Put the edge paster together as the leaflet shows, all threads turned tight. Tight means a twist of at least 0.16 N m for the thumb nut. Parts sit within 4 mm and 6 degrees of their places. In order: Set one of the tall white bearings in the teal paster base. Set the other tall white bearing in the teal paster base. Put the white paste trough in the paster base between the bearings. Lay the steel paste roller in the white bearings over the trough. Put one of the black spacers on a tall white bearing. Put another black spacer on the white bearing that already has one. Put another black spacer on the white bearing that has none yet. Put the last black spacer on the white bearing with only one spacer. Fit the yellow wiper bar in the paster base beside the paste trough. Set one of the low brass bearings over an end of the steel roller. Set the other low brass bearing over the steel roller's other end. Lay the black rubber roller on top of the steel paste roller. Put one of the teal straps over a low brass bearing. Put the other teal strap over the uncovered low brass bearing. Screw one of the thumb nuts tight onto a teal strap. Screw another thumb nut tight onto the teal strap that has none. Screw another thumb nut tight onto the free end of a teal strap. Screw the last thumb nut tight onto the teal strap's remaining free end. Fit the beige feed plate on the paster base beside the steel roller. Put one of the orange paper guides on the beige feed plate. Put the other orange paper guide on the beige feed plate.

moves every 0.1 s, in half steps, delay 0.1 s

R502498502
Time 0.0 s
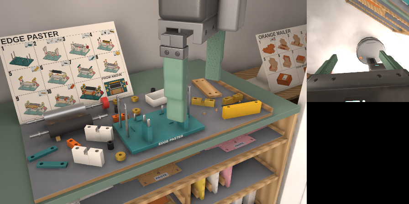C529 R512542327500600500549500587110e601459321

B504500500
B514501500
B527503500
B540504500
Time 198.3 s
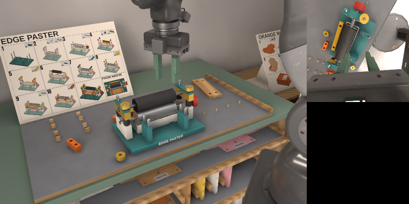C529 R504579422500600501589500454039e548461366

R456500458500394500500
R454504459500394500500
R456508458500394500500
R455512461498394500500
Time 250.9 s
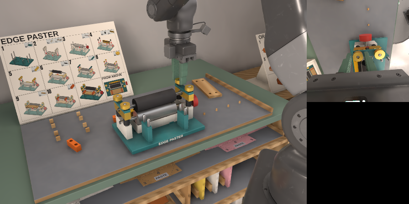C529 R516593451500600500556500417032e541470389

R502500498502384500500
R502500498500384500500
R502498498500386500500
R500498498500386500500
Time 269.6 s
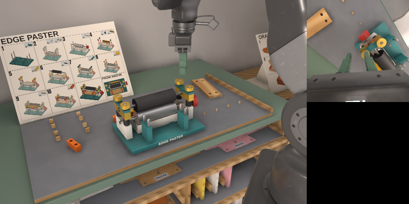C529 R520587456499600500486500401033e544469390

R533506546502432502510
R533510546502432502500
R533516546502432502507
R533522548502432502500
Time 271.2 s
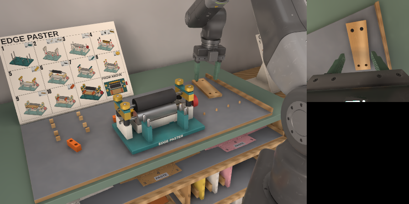C529 R546613497493600498597507522068e552495427

R502500498500498500500
hold
hold
R502506498
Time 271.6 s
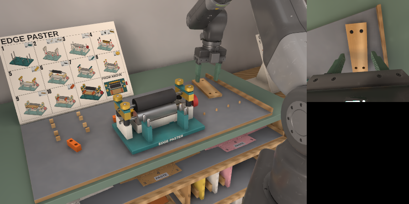C529 R547615498493600498596507528068e552496428

R501518496
R501528496
R499530496
R500524498
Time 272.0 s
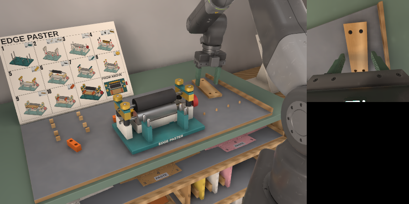C529 R547619498493600498596507528068e551497430

R500514498
hold
hold
R502498498502500500460
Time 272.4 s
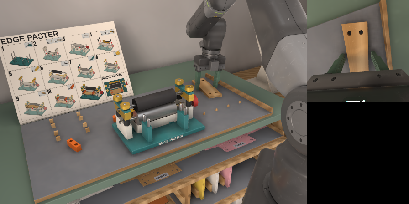C529 R547622498493600498596507528068e551500431

R502498498502500500460
R500498498500500500460
hold
R502498498500500500460
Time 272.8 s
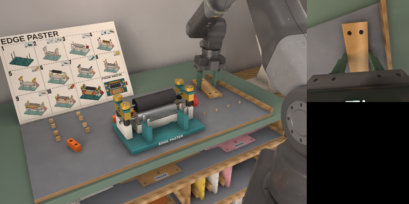C529 R547622498493600498596507528053e551499431

R502498498500500500490
R502498498500500500490
R500498498500500500490
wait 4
R502482498
R502464498
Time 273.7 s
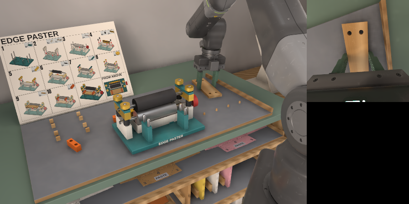C529 R547622498493600498596507528053e551499431

R501434496
R498412490500502500500
R486400472500512500500
R475404450500524498500
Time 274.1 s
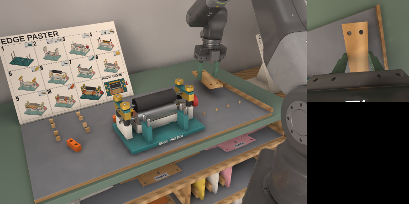C529 R547610497493600498596507527053e552492426

R465416432500532498500
R458428419500538500500
R452442410500544500500
R451450406498546498500
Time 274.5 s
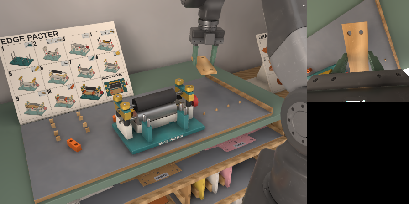C529 R540592484494600500600506505053e551478409

R448460403498546500500
R447466401500548500500
R447472399500550500500
R447478399500550500500
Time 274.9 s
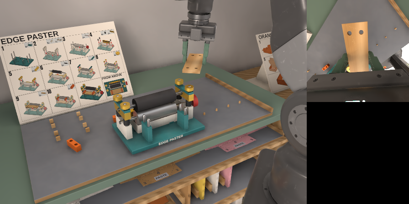C529 R530584466494600502597506475053e550468391

R445486399500550500500
R445494397500550502500
R447504397500550502500
R447514399498550502500
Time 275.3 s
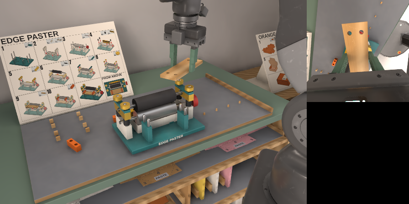C529 R518580445496600504581506442053e550462375

R449532409498546502500
R456548422500540502500
R471562445500528502500
R485566469500516502500
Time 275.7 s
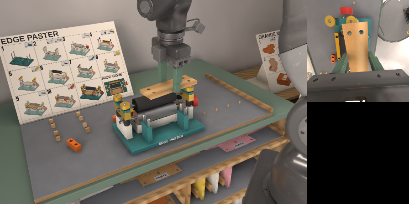C529 R506586423497600506553507416053e546461367

R495552489
R499532496
R502514500
hold
